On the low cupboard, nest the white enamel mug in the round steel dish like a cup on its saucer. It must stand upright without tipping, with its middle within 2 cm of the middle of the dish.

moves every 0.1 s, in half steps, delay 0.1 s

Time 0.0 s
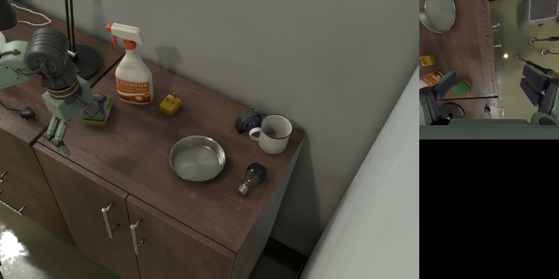C553 R434714414511599501438508422120e346692404

hold
R506500502
R516502504499498497500
R534504512498496495500
R555504518497494492500
R574506524495490487500
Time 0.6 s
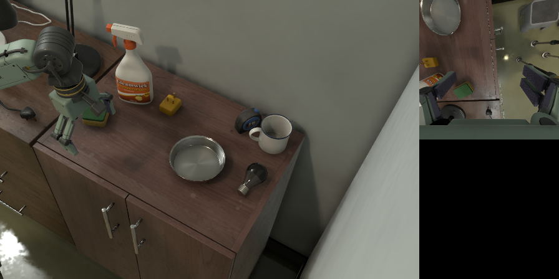C553 R441714417514599500441508420120e351692407

R589508530492486482500e548506524
R598510534491484479500e550512525
R604510536491482475500e550518525
R606510537492480473500e547524524
R604510536490478472500e547526522
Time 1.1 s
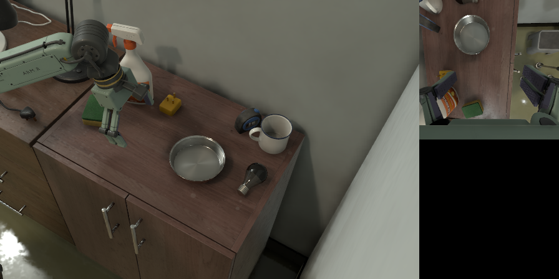C553 R467716426533594495456511411120e365696414

R604512536490478472500e545530521
R604512536490478472500e544530518
R601512537491478470500e543534518
R601514537491478470500e545536516
R602516536489478469500e548536515
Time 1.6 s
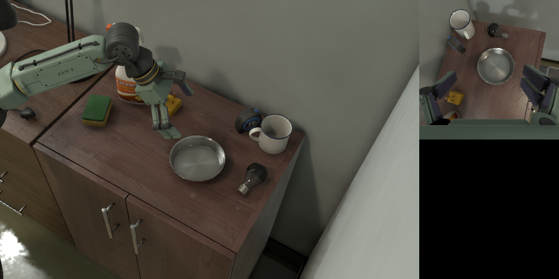C553 R495720436556583495477510403120e379704419

R602518536490478472500e545540512
R602520536490478472500e550538510
R605524535491480475500e556534506
R599526532492482477500e555538503
R590528528494484478500e551536502
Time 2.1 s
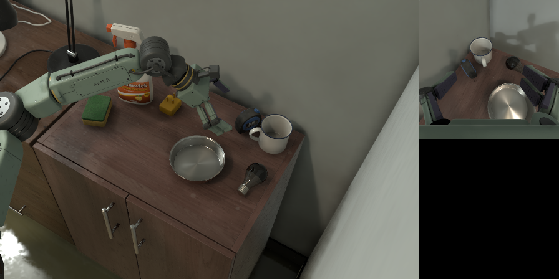C553 R525726445575566500498502400120e394713421

R579530524496488483500e546530498
R562526517496492488500
R545522512499494493500
R527516507
R514508503
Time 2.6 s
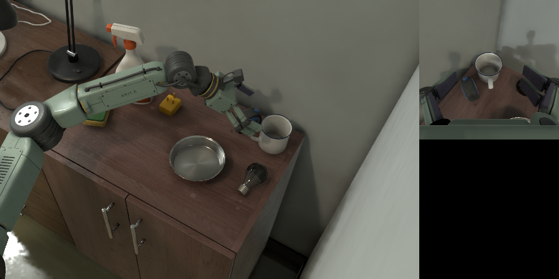C553 R537732449579561503504500400120e406718420

hold
hold
R502500501500500500486
R506506500
R513516499
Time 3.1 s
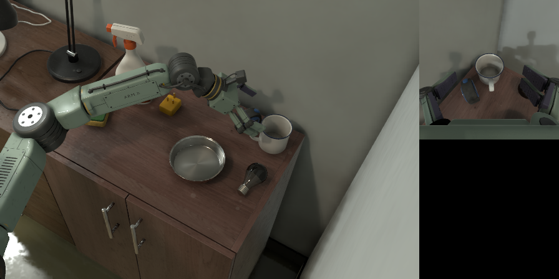C553 R539733449579561503504500400112e407719420

R526530500
R539542501
R547550502499500497500
R547552502
R543548500
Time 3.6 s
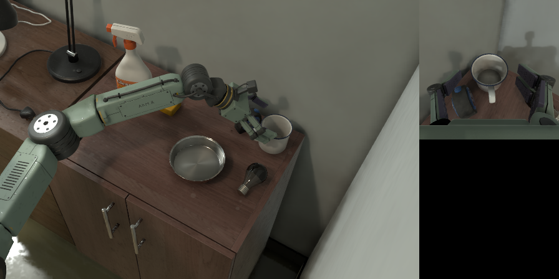C553 R548744450580560502503499400106e416725418

R539542501e537508489
R530536500e532506490
R523526503
R515518500
R509510499
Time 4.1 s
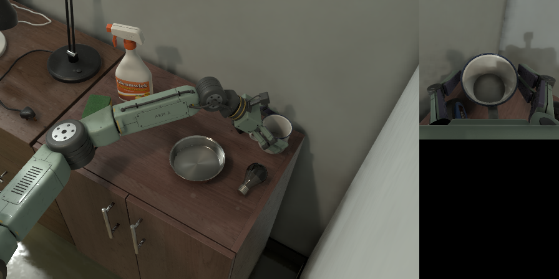C553 R556753450580560502503499400106e424728415

hold
R501500503
R499500502500500500463
R500500500
hold
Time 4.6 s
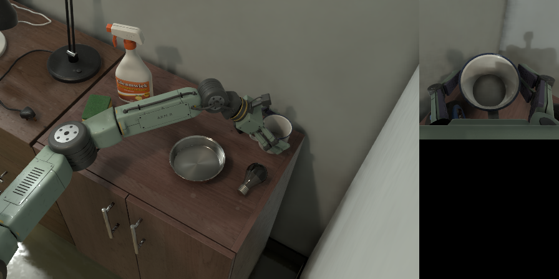C553 R557753450580560502503500400100e424729415

hold
hold
hold
hold
hold
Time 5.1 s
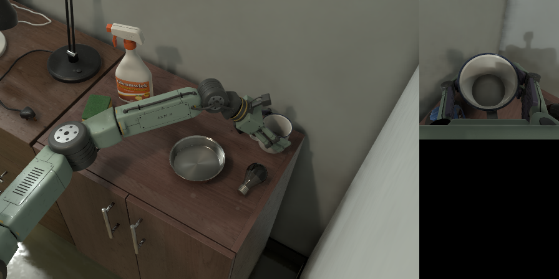C553 R557753450580560502503500400082e424729415

hold
hold
R500492500
R498480499501498503500
R495460496
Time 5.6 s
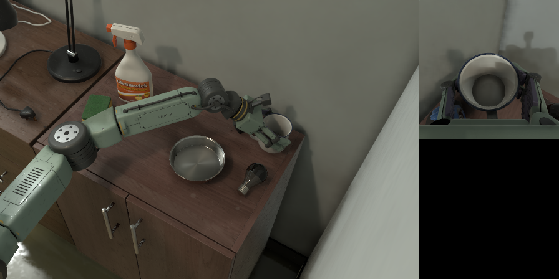C553 R557752450580560503504500400082e424727415

R488446493500500500500
R471436486500502500500
R452432474500506500500e445464518
R433446464500508500500
R417462459498510499500
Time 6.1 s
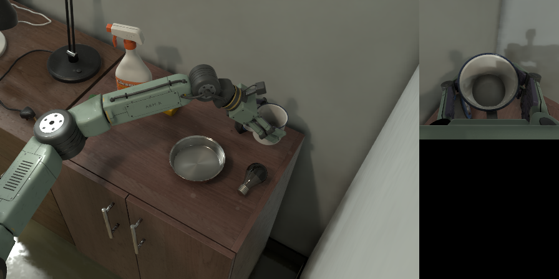C553 R547736444580560502501501400082e413720419

R409478458498510499500
R406490459499512502500e407506516
R405500458499512502500e403506510
R406506461497512501500e405514504
R410512465497512501500
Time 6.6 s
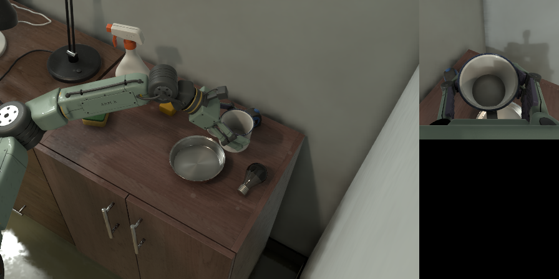C553 R522734433580560494493501400082e387721422

R418516468499510502500
R433520474500508500500
R447520480e448518496
R468518489
R483514495
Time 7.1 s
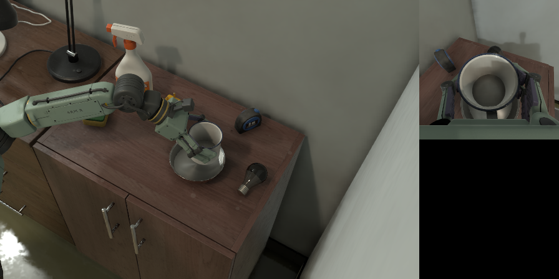C553 R505738427579560490487501401082e371727421

R492508499
hold
hold
hold
R500506500
R500516500
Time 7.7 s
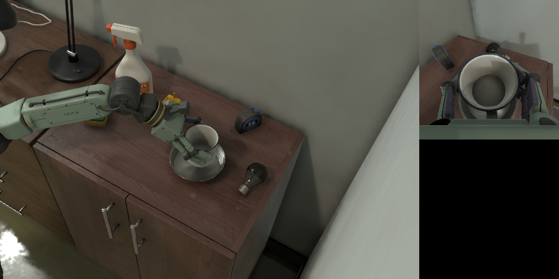C553 R504740427579560490487500401082e370728420

R499526502500502500500
R499530502
R499530502
R500526500
R500522500
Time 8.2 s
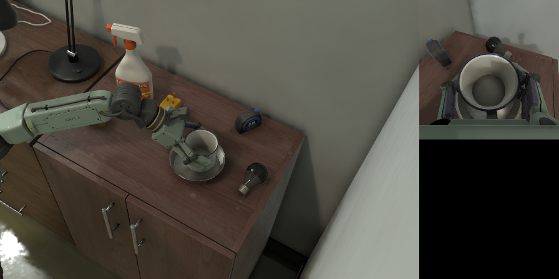C553 R504747427579560489486500401082e370733420

R500516500
R500510500
R500504500
R500502500
hold
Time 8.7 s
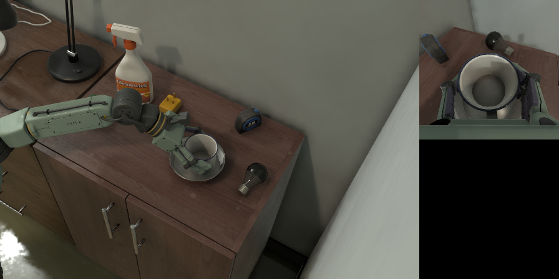C553 R504750427579560489486500401082e369735420

hold
R500502500499500502521
hold
hold
R500500500500500500500
hold
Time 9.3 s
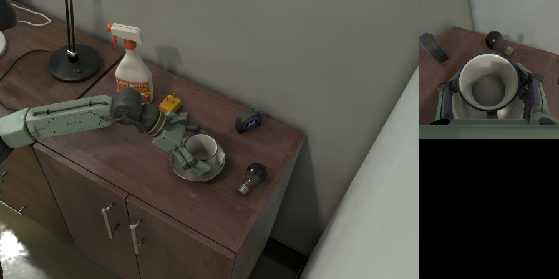C553 R504750427579560489486500401101e370735420

hold
R497498501500500500515
R494494500
R487486501e486488498
R479478504
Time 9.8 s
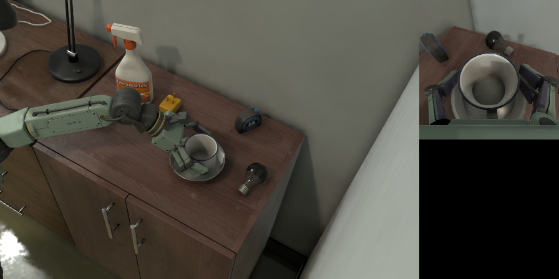C553 R503749427579560489486500401117e368734420

R470468505
R461460506
R451452508
R445444508
R445442508e460478488
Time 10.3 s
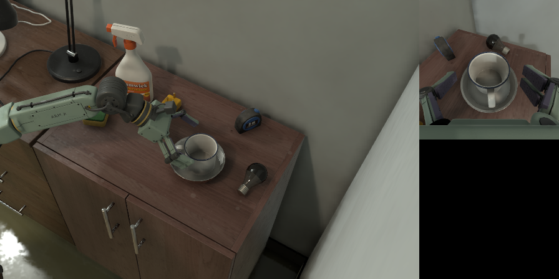C553 R493739429579560489486500401119e360730418

R449448507e468476489
R463462506e475486492
R474474505
R487488501
R496494500
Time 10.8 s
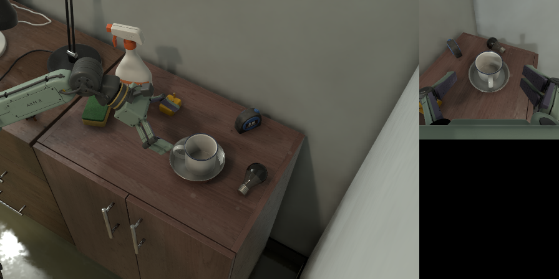C553 R482728430579560489486500401119e354727416

hold
hold
hold
hold
hold
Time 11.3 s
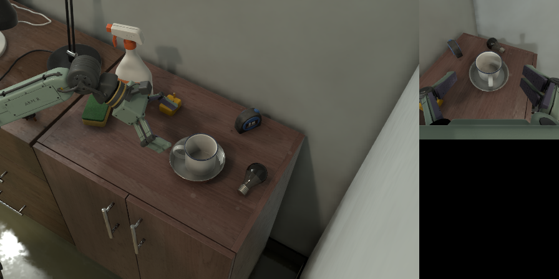C553 R482728430579560489486500401119e354727416

hold
hold
hold
hold
hold
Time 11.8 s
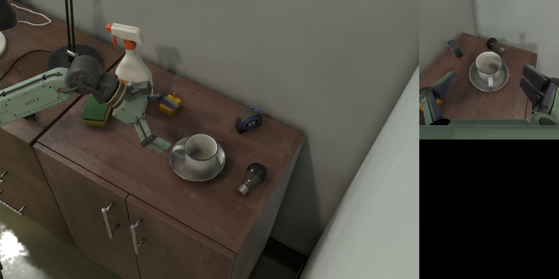C553 R482728430579560489486500401119e354727416

done
